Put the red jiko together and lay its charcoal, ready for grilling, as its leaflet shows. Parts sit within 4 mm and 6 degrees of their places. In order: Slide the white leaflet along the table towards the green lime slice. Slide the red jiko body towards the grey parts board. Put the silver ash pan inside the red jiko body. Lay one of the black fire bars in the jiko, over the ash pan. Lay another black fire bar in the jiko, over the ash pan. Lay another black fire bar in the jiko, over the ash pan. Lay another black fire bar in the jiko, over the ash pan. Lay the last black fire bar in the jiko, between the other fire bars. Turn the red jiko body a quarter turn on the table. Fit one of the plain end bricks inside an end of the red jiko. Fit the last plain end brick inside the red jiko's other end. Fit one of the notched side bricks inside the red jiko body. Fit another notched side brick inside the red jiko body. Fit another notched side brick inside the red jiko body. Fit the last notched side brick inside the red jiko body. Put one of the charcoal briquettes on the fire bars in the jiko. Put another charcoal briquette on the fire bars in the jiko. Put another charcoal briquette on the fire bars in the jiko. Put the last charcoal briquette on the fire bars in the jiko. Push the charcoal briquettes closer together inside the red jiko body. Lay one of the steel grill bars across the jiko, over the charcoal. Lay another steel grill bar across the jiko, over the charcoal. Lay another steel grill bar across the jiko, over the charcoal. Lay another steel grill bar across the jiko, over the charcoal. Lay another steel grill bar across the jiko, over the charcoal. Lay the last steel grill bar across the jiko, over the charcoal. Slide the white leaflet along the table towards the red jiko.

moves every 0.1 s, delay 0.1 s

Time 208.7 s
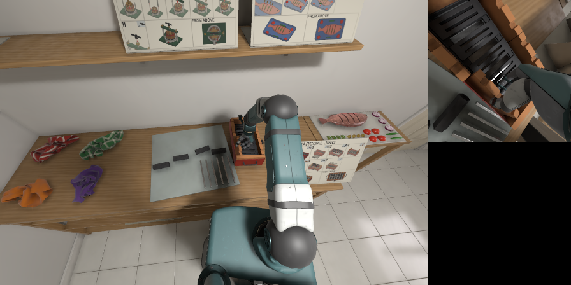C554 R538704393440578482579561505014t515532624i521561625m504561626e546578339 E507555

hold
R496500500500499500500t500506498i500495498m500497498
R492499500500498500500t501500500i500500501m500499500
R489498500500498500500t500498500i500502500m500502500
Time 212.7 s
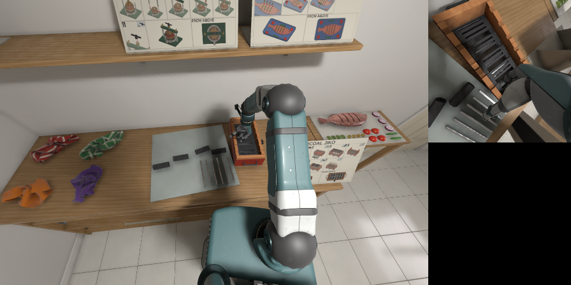C554 R530683392442578477577562515048t515503626i515589626m506544575e541564332 E507555

R439519497504470502500t500509499i500496500
R438523497505469502500t500510500i500496500
R437523497505469502500t500510500i500496500
R436523496505469502500t501500500i500495500m500500499
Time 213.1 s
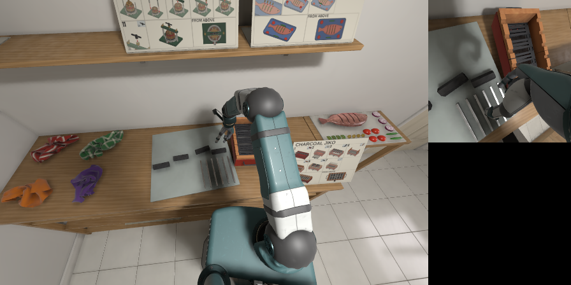C554 R506689390453579460563561547036t515511624i515580626m506544575e529568332 E507555

R436523496505469502500t501504500i501490499m500500498
R437523496506470502500t500500499i500498500m500499500
R436523496505470502500t500508499i501494499m500500499
R436522496505470502500t499502500i499504500m500500501
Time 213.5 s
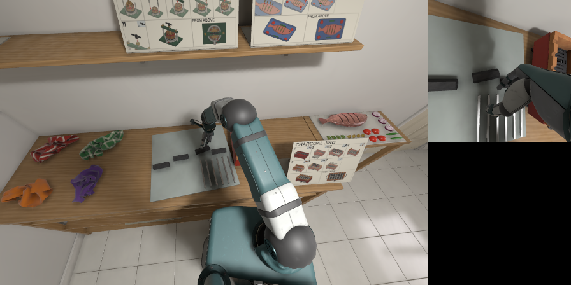C554 R481698388472581448535559573027t516515624i516572625m506544573e514578333 E507555

R436522495506471502500
R438522495506473502500
R445520495505476501500
R455516496504481501500
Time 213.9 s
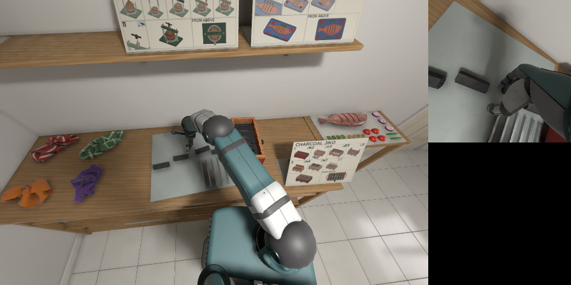C554 R456707386493584447501553585027t515517624i515576625m506544574e500593331 E507555

R470511497503487501500
R486505499
hold
R500500500
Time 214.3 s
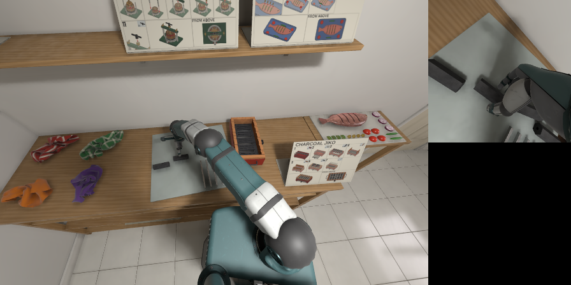C554 R443712385503586449483550585027t515517624i515576625m506544574e494604328 E507555

hold
hold
hold
R500500501
hold
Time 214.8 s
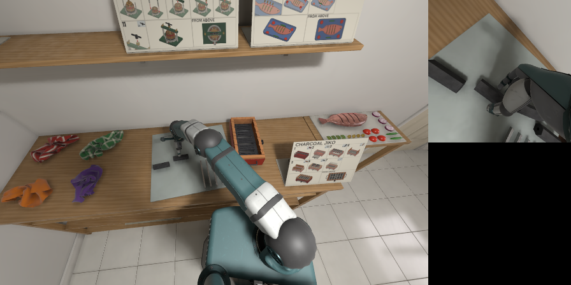C554 R443712385503586450483550585027t515517624i515576625m506544574e494604328 E507555

hold
hold
R500509500
R500518500
